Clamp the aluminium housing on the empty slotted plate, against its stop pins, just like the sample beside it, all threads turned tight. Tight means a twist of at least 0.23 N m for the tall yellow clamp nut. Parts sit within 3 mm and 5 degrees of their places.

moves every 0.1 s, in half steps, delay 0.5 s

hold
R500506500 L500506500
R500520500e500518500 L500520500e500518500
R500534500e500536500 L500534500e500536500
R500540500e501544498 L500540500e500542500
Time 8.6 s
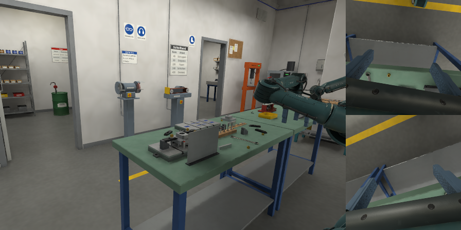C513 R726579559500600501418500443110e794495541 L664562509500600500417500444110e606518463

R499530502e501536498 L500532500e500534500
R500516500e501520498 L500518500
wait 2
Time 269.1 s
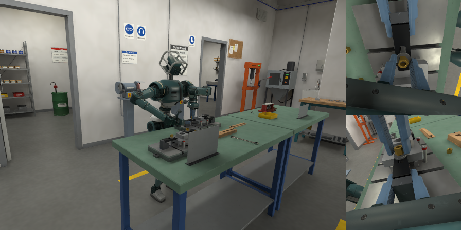C513 R541605651573522565567499425030e438556631 L550600659500600500451500587026e587548724

L500500500499388502500
L500500500499388502500
L500500500500388500500
L500500500500388500500
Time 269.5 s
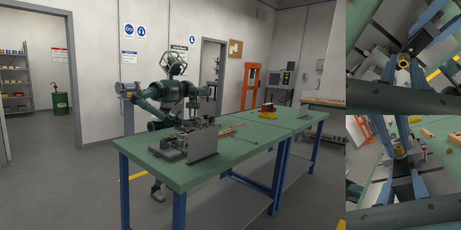C513 R541605651573522565567499425030e438556631 L550600659500600501403500524026e586549724

L500500500500388500500
L500500500500386500500
L500500500500394500500
L500500500500404500500e500508500
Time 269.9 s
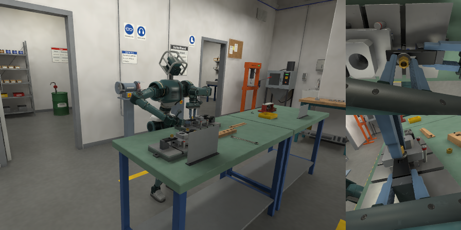C513 R541605651573521565567499425030e438556631 L550600659500600500416500445026e587549725

L500500500500430500500
L500500500500466500500
hold
hold
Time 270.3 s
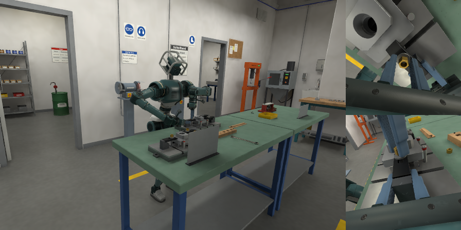C513 R541605651573522565567499425030e438556631 L550600659500600500483500401026e587549724

L500500500500502500474
hold
hold
hold
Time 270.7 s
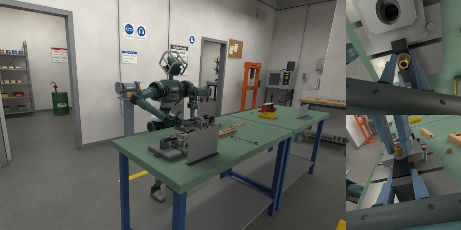C513 R541605651573522565567499425030e438556631 L550600659500600500524500403026e587550724

L500500500500518500500
L500500500500552500500
L500500500500584500500
L500500500502602501500
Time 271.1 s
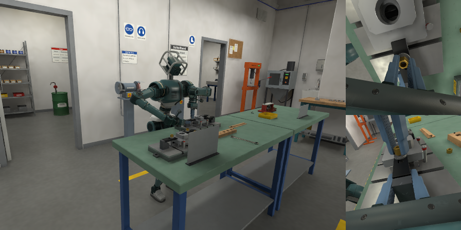C513 R541605651573522565567499425030e438556631 L550600659500600500523500403016e587550724

L500500500502610501500
L500500500500614500500
L500500500500616500500
L500500500500614500500
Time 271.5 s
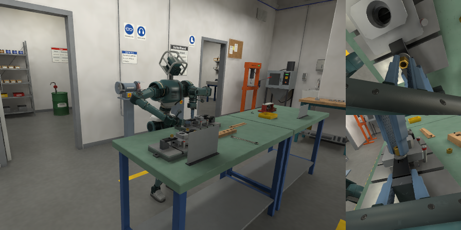C513 R541605651573522565567499425030e438556631 L550600659500600500498500400016e587549724

L500500500500614500500
L500500500500616500500
L502500501500616500500
L502500501500614500500
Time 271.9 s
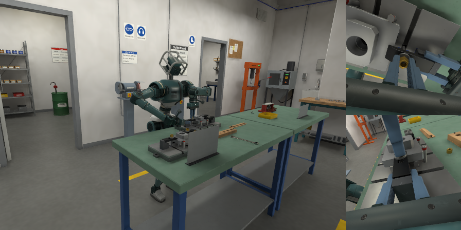C513 R541605651573522565567499425030e438556631 L550600659500600500427500432016e587549724

L502500501501614498500
L500500500501614498500
L502500501501616498500
L502500501501616498500
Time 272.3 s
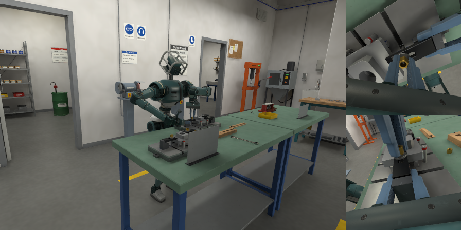C513 R541605651573522565567499425030e438556631 L550600659500600500400500509016e587549724

L502500501501614498500
L502500501501614498500
L502500501501616498500
L502500501501614498500
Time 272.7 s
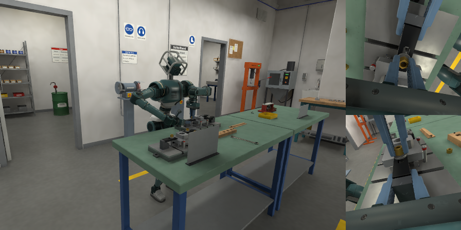C513 R541605651573522565567499425030e438556631 L549600659500600500440500580016e587548724

L502500501501614498500
L502498501501614498500
L500498500501614498500
L500500500501616498500
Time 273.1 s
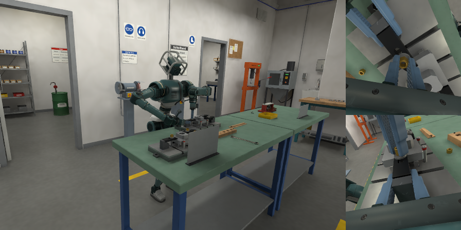C513 R541605651573522565567499425030e438556631 L549600659500600500509500600016e587548724

L500500500500610500500
L500500500500598500500
L500500500500570500500
L500500500500534500500
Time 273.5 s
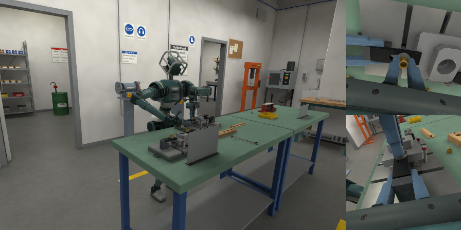C513 R541605651573522565567499425030e438556631 L549600659500600500586500552016e587548725

hold
hold
L500498500500500500510
hold
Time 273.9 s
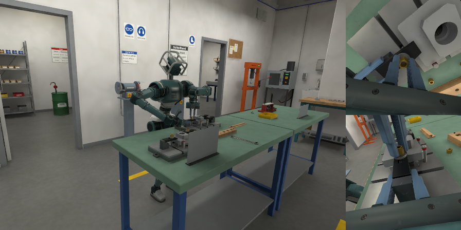C513 R541605651573522565567499425030e438556631 L550600659500600500599500486016e587548725

hold
hold
L500502500500498500500
L500502500500488500500
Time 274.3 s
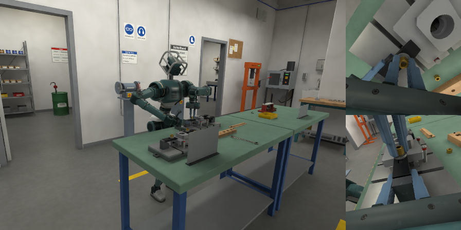C513 R541605651573522565567499425030e438556631 L550600659500600500596500471016e587548725

L500502500500474500500
L500500500500450500500
L500500500500426500500
L500500500500406500500e500508500
L500500500500394500500
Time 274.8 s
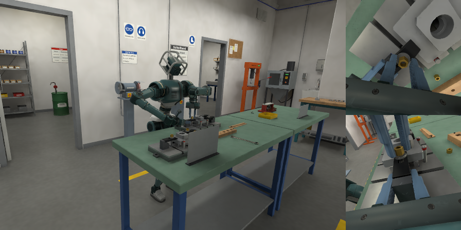C513 R541605651573522565567499425030e438556631 L550600659500600500596500471026e587548725

L500500500500390500500
L500500500500388500500
L500500500500388500500
L500500500500388500500
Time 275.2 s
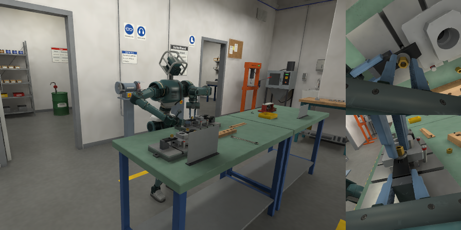C513 R541605651573522565567499425030e438556631 L550600659500600500600500506026e587548725

L500500500499388502500
L500500500499388502500
L502500501500386500500
L500500500500386500500
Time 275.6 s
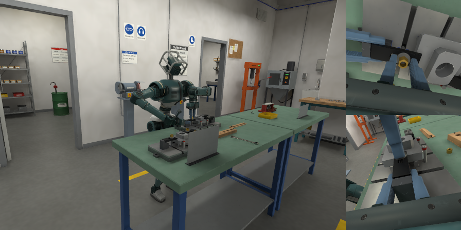C513 R541605651573522565567499425030e438556631 L549600659500600500566500575026e587548724

L500500500500388500500
L500500500500388500500
L500500500500388500500
L500500500500388500500
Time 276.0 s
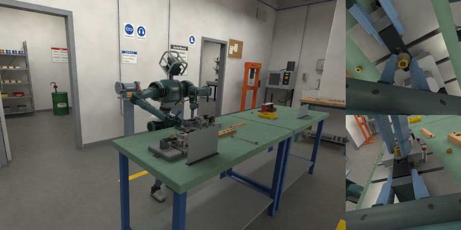C513 R541605651573522565567499425030e438556631 L549600659500600500490500600026e587548724

L500500500500388500500e500508500
L500500500500386500500
L500500500500388500500
L501500498500388500500
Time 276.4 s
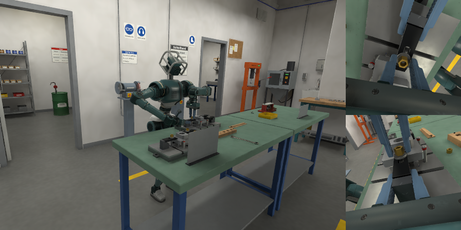C513 R541605651573522565567499425030e438556631 L550600659500600500427500568026e587548724

L500500500500388500500
L500500500500388500500
L500500500500386500500
L500500500500388500500
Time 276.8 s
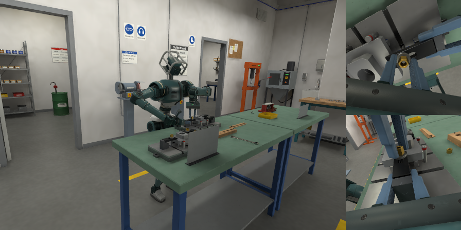C513 R541605651573521565567499425030e438556631 L550600659500600500401500483026e587549724

L500500500500400500500
L500500500500416500500
L500500500500448500500
hold
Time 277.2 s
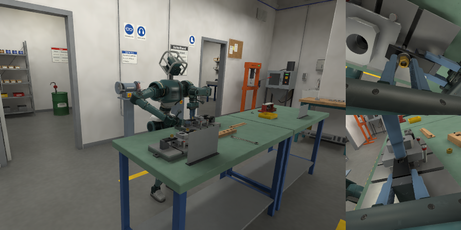C513 R541605651573522565567499425030e438556631 L549600659500600500437500423026e587549724

hold
L500500500500500500474
hold
hold
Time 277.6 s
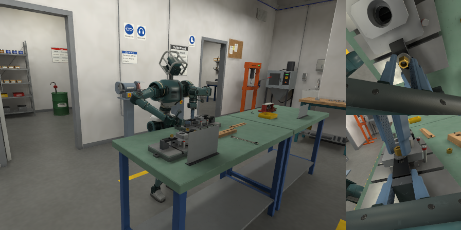C513 R541605651573521565567499425030e438556631 L549600659500600500508500400026e587549724

hold
L500500500500506500500
L500500500500536500500
L500500500500570500500
